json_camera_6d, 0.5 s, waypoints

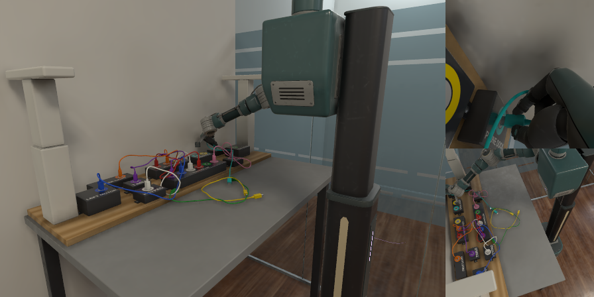R -50 -22 1491, 50 52 70, -68 -26 68, 1, tips 8 36 124, 16 61 127, 6 45 63, -10 43 56, -22 42 51. Base. Camera 402, -1 -97 -23
{"arm": {"position": [-0.050, -0.022, 1.491], "rotation": [-0.535, 0.814, -0.226, -0.684, -0.260, 0.682], "gripper": 0.001, "thumb": [0.008, 0.036, 0.124], "index": [0.016, 0.061, 0.127], "middle": [0.006, 0.045, 0.063], "ring": [-0.010, 0.043, 0.056], "little": [-0.022, 0.042, 0.051]}, "base": [0.000, 0.000, 0.000]}

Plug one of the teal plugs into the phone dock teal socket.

{"arm": {"position": [-0.044, -0.017, 1.491], "rotation": [-0.509, 0.819, -0.265, -0.724, -0.241, 0.646], "gripper": 0.000, "thumb": [0.018, 0.068, 0.111], "index": [0.022, 0.025, 0.110], "middle": [0.006, 0.045, 0.063], "ring": [-0.010, 0.043, 0.057], "little": [-0.022, 0.042, 0.051]}, "base": [0.000, 0.000, 0.000]}
